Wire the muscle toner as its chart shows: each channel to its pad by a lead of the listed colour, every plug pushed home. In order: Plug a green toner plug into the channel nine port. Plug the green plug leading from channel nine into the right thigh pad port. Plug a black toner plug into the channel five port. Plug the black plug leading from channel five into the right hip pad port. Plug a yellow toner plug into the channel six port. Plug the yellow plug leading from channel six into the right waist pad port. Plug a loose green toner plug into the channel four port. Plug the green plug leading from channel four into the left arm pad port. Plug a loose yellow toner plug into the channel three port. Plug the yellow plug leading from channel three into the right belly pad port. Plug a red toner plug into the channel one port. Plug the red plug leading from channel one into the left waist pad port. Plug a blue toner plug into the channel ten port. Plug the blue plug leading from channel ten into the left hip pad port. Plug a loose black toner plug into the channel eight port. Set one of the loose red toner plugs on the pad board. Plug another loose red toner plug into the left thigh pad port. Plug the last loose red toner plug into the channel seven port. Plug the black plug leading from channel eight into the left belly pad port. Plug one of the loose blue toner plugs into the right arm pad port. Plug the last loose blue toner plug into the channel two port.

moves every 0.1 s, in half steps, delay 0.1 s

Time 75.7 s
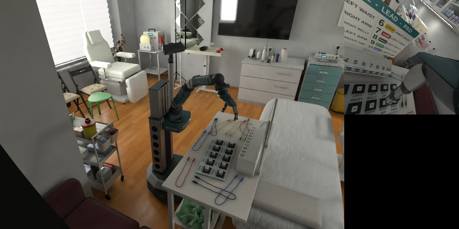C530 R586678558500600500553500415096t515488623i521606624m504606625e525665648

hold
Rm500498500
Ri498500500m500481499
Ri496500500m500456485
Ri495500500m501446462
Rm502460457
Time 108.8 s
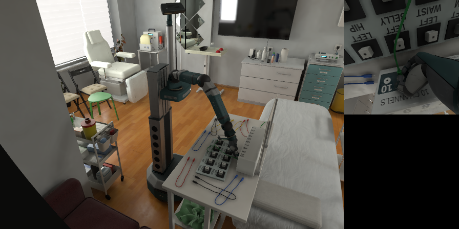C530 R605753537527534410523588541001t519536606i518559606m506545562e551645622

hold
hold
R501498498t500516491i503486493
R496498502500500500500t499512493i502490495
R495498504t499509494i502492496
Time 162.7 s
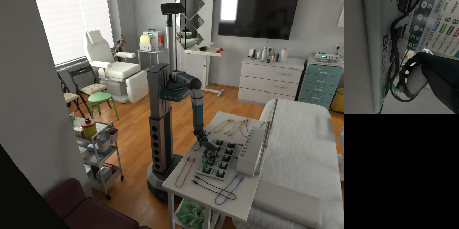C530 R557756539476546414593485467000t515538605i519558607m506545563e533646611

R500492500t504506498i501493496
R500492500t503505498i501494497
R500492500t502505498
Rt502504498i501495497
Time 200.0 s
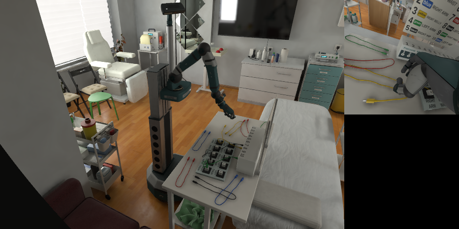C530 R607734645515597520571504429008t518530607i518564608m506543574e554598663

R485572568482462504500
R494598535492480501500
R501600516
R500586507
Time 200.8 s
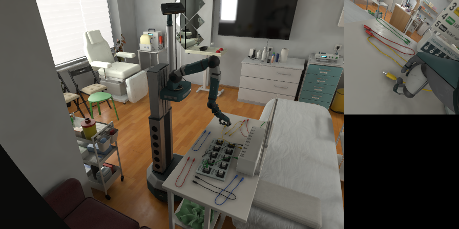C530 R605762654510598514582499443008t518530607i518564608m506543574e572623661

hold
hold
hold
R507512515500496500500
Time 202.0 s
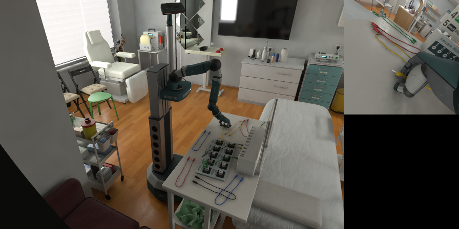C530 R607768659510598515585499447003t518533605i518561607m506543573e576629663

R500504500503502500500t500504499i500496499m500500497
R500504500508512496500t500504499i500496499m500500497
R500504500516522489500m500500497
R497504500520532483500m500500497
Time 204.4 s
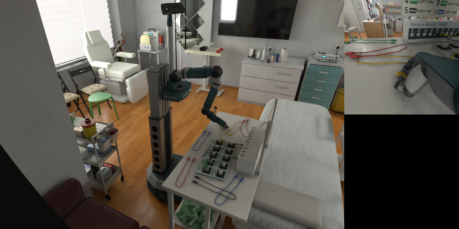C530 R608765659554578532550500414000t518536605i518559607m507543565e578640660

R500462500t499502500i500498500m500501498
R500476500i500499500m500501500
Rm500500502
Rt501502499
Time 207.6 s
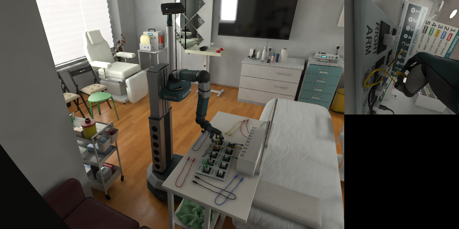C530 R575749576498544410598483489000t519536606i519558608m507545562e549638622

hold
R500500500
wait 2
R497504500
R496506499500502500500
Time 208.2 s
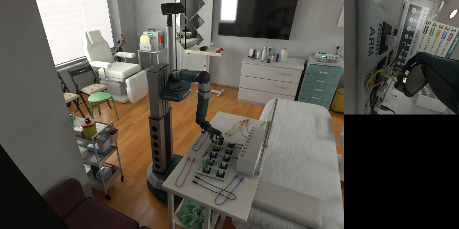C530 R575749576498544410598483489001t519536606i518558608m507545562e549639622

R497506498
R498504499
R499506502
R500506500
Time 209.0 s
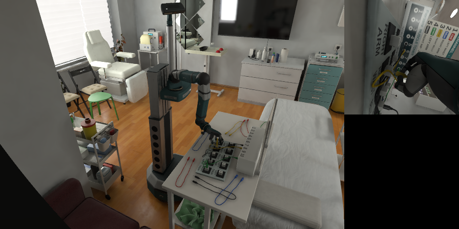C530 R574752576497544410598483489001t518536606i518558608m507545562e549641621

R502506501t501506497i501494497
Rt501507496i501493496
Rt502508496i502492496
Rt502510495i502491495
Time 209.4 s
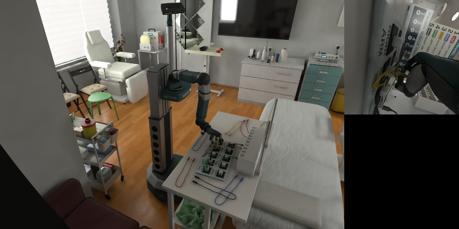C530 R574752576497543410599486490000t518537606i518558607m507545562e549641621

R500504500t502513493i502488493
R498512499t503518489i503483489
R498518499
R497522498500500500500
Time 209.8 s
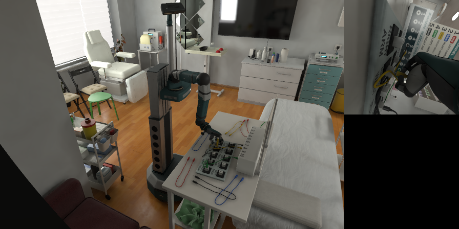C530 R574753576497543410599486490000t517537605i519558606m507545562e550643621

R494524501
R496520502
R497512500
hold
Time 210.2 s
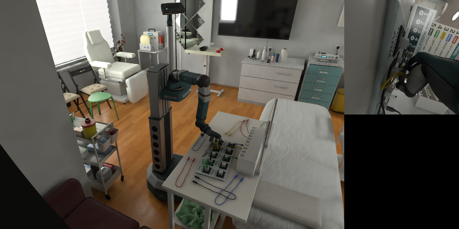C530 R574756576497543410598486490000t516538605i519558606m507545562e550645621

hold
R499504502t504513493i503486493
R502498501500500500500t503510495i502490495
R502494501t503507497i502492497
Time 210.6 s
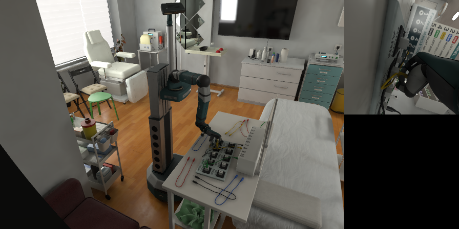C530 R574755576497543410598486490000t516538605i518558607m507545562e550645621

R500494500t502506497i501493497
R500492500t502503499i500496499
Ri500496498
R500494500
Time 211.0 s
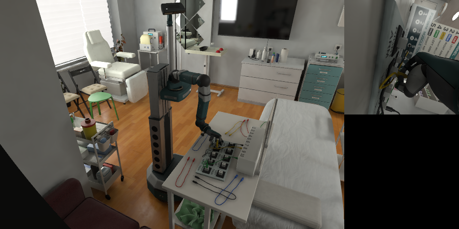C530 R574755576497543410598486490001t518536606i518559608m507545562e550644621

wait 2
Rt500503498i501497498
R502500501t500501500i500499500
R500498503t500499500i500501500
R501494508t500497501i499503500
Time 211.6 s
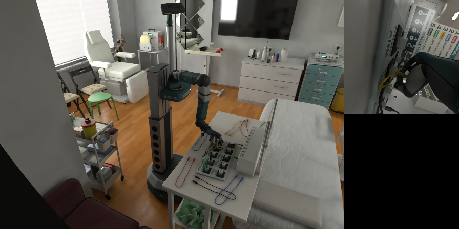C530 R574754576497543410598486490002t518535607i518560608m507545562e550644621

R502482524500496500500t500495501i500504500
R500466540500494500500i500503500
R501436543500494500500t500497500i500502500m500499504
R504412535501494498500t499499499m500498507
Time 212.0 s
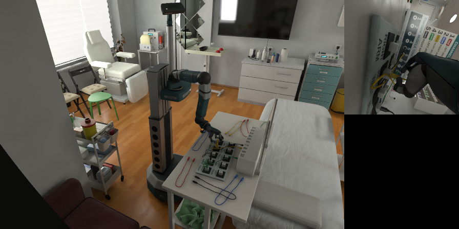C530 R575746583500543410599486493008t518531607i518564608m507545563e551636624

R520406520507496498500m500498507
R543418509515496496500m500500506
R582450511529494494500t500499500m500500505
R616484518542494491500
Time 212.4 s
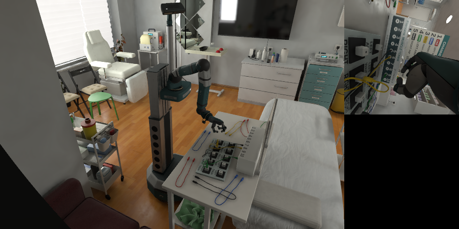C530 R584731587505553415598483495008t518530606i518564608m507543572e549616634

R631496527546494492500
R634498537545494496500
R632498547546496499500
R628500555544498500500
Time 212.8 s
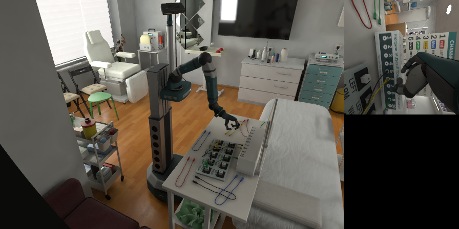C530 R612731594510577438598482493008t518530606i518564608m507543574e555610645

R628500562542500501500
R626500568540502502500
R621500575538502506500
R615500580536504509500
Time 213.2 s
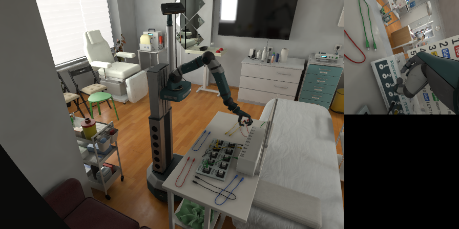C530 R638732608507593463598487487008t518530606i518564608m507543574e562613653

R612500588534504508500
R605508587530506510500
R581540572523504509500
R555574553515504506500
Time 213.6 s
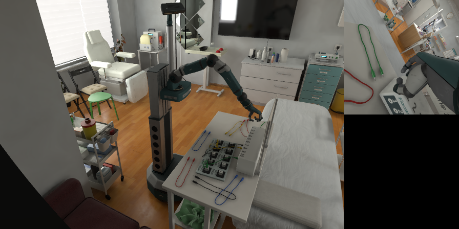C530 R659735625499599484598498482008t518530606i518564608m507543574e572623659

R526590529
R507584510
R500568503
R499548502
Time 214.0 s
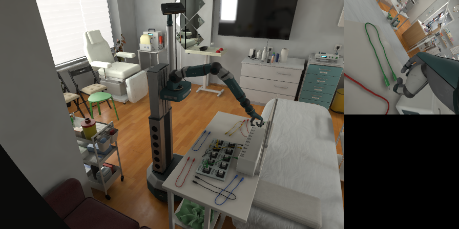C530 R662753629498599487598500481008t518530606i518564608m507543574e577637659

R499526502500500500500
R497508500500500500500
R500500500
hold
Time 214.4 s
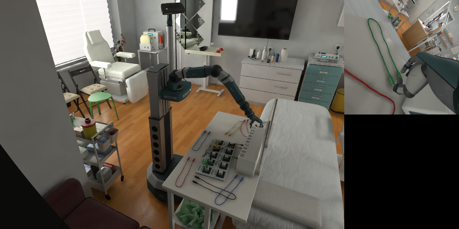C530 R662756629498599487598500481008t518530606i518564608m507543574e578639659

hold
hold
R498518499506508499500
R497538498512516497500
R498546499512518497500
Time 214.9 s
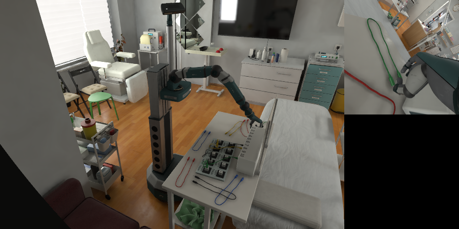C530 R662759629498599490597500477008t518530606i518564608m507543574e578643659

R498542499510512497500
R498536499504506498500
R498528499501502498500t500502500i500499500
R500516500t500503499i500497499
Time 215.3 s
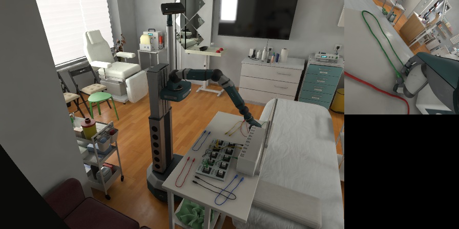C530 R662767629499600496595500469008t518530606i518564608m507543574e579649658

Rt500505498i500496498m500500497
Rt501505498i501495498
R497504500499498502500m500500497
R499502502489484504500t500503499m500500497
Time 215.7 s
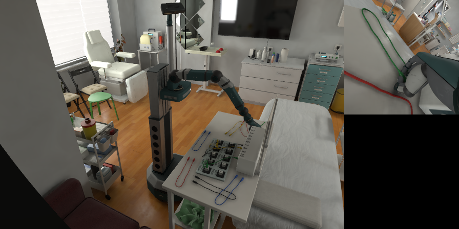C530 R662768629499600496595499469002t518534605i519560606m507543571e579650658

R499502502478470506500i500497500m500500497
R500502503466458505500t500503499m500500497
R500502503460450503500i500497500m500500497
R500502503454448501500t500502500m500500497
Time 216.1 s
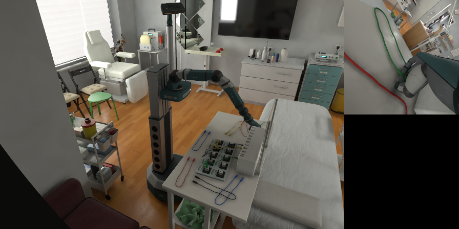C530 R662768628500597477600498493001t518535605i519559606m507543567e580649659

R499504504452450497500t500501500i500499501
R498504503450454493500t500500501m500501499
R498504503448458489500i500500501m500501501
R497506500451464486500t500499501m500501503
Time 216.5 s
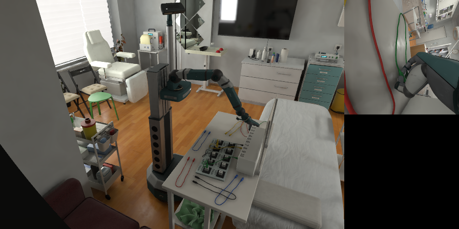C530 R663767628516584448596498528001t518535605i518559607m507544565e580649661

R497506500455472484500m500500502
R497506500473484490500m500500499
R500506500488494496500m499499507
Rt500503499i500498499m500499506
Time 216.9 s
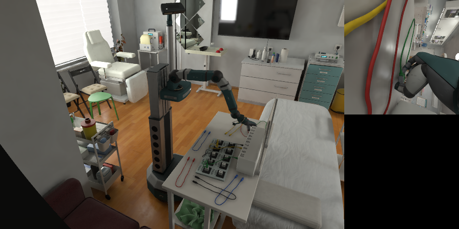C530 R664766628533566433590499544002t517534606i518560607m507544566e581652662

Rt501505499i501496499m500500502
Rt501506498i501495498m500500497
hold
Rm500500497
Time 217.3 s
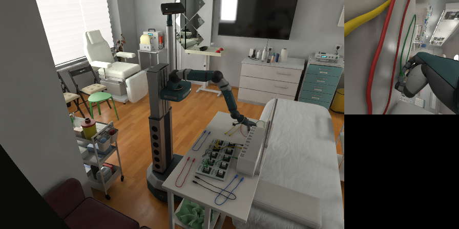C530 R664766628534565432590499544001t517535606i519559607m506543569e581652662

R497502500m500500497
R497488500m500500497
R500472500
R501460498t501504498i500496499m500501497
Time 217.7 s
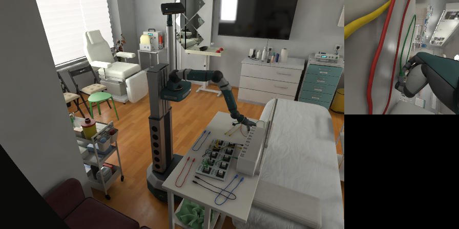C530 R664765628534566432590499544000t517536606i519559607m506543566e580649662

R500460500
R500474500
Rt501505498i501496498m500501499
hold
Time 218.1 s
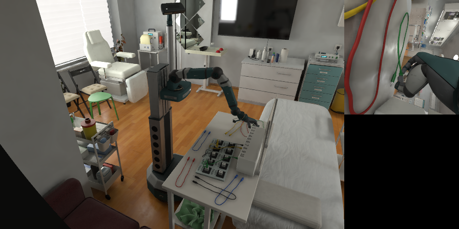C530 R664758628534566432590499544001t518535606i518559607m506544563e580644662

hold
R500474500t501509496i501493497
R500442500t502512493i502489494
R498408499t501513493
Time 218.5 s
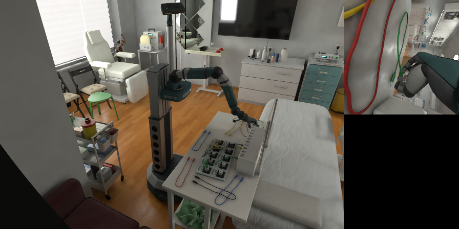C530 R664754628534565432590499544001t518536606i518559607m506545563e579639662

R495388494498498503500
R479386472487494515500
R458402446475488527500t502513493
R434436421467482538500
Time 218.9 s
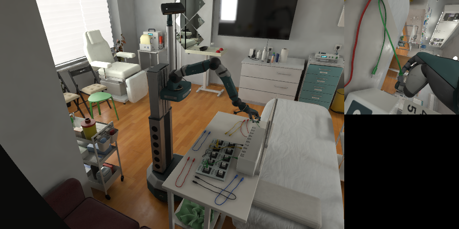C530 R661732624532563429588509547001t517536606i519559607m506545563e571619662

R416470405463476547500
R404492402461470553500
R398500402464466553500
R392502408470462555500
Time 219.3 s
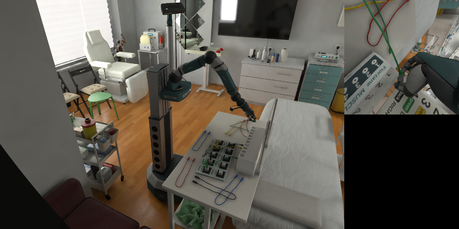C530 R643725606527552419568550554001t518536606i519559608m506545563e562611655

R391506412475462554500
R399528425481464546500
R417556441487470538500
R450582463493482522500
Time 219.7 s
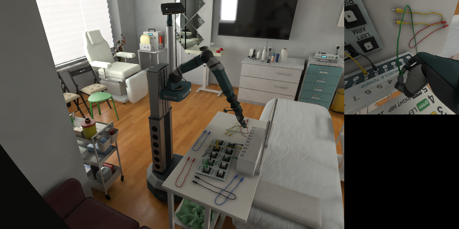C530 R622729590532548418530577557001t518536606i519559608m506545563e557611647

R484592481498494509500
R503588490
R513572490500500500500
R518554489
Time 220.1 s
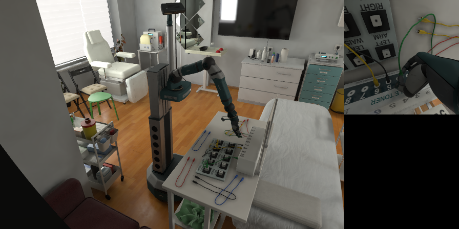C530 R619747586533549419521579557001t518536606i519559608m506545563e562625641

R520536490
R514518495
hold
hold
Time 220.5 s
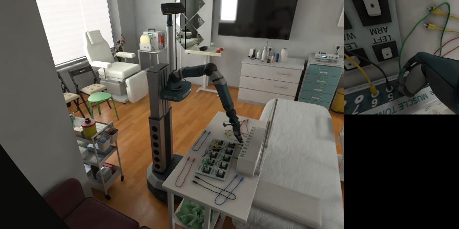C530 R623754584533549419521579557001t518536606i519559608m506545563e564630640

R499500502
hold
hold
hold
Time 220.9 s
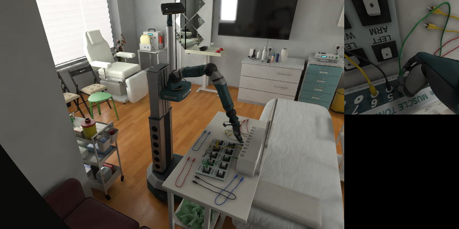C530 R622754584533549419521579557001t518536606i519559608m506545563e564630640

hold
hold
hold
hold
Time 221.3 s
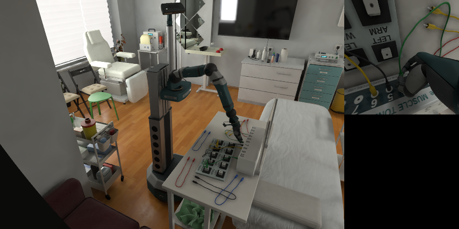C530 R622754584533549419521579557001t518536606i519559608m506545563e564630640

R504498498
R506496495
R505496496
R504498498
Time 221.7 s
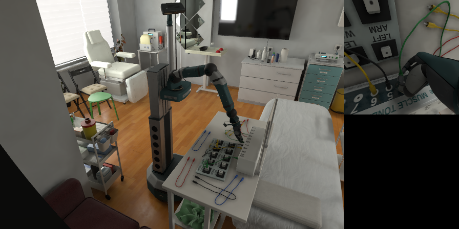C530 R623753583533549419521579557001t518536606i519559608m506545563e564630640

R504500498
R505500496
R505500496
R505500496
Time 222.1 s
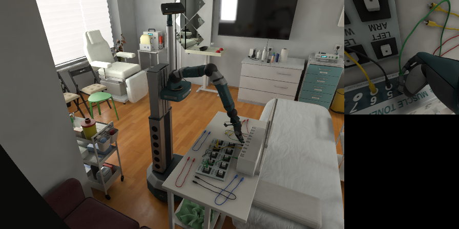C530 R624753583533549419521579557001t518536606i519559608m506545563e564631640

R507500498498500499500
R508500496498502496500
hold
R505500496
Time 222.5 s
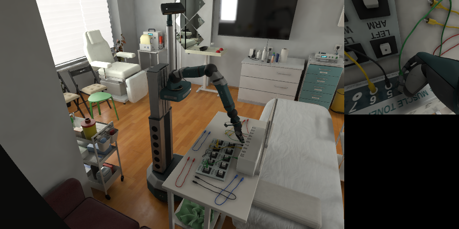C530 R625753583533548419523579556001t518536606i519559607m506545563e564632640

hold
hold
R510498493t502518488i503484491
R516496489t502519487i503483490
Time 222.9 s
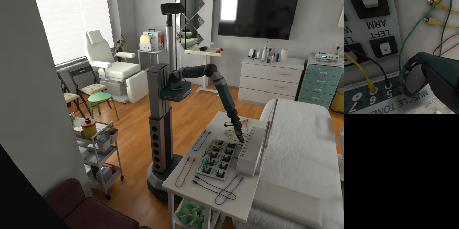C530 R626753582534548419523579556001t518536606i519559607m506545563e565632640

R519496487t502520487
R521494485
hold
R516496489
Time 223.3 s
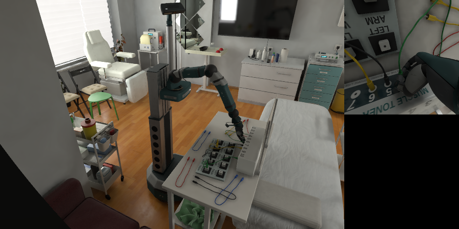C530 R627753581533548419523579557000t520537606i519559608m506545563e565633640

hold
hold
hold
R504498495500500500500t499515491i502485492
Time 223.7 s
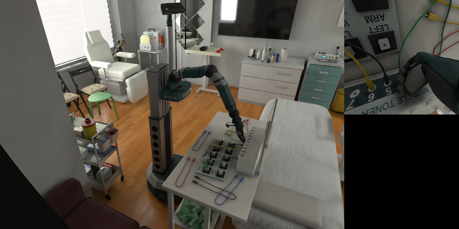C530 R628753581533548419523579557000t520537606i519559608m506545563e565633640

R499498502t499511493i502489494
R495500504t498509495i500491495
R492502504t498507496i498492496
R492500504t499506497i499494497
